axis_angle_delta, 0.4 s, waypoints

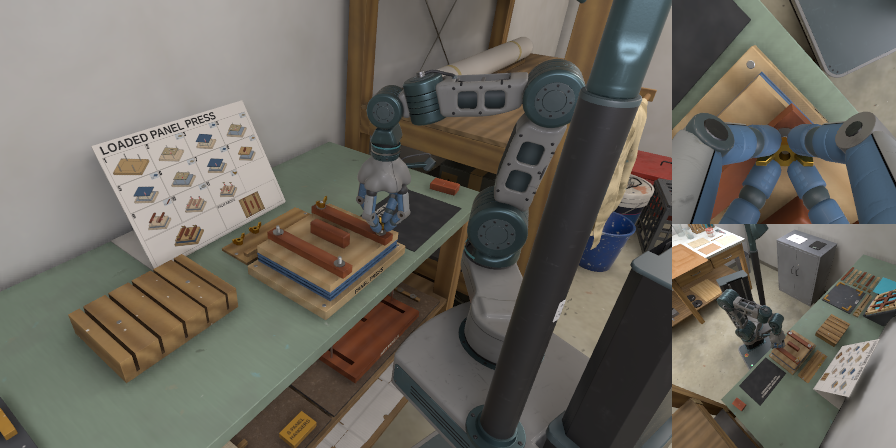R 387 36 116, -2 -2 -100, -31 95 -1, 15, tips 0 -16 157, 17 0 157, 0 17 157, -17 0 157. Base. Camera -270 623 666, 69 -49 -54, -56 -82 2

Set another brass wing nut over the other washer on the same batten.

position: 0.0 0.0 -0.6; gripper: 0.0; thumb: 0.0 0.4 -0.3; index: -0.8 0.1 -0.3; middle: 0.0 -0.7 -0.4; ring: 0.6 0.1 -0.2
base: 0.0 0.0 0.0
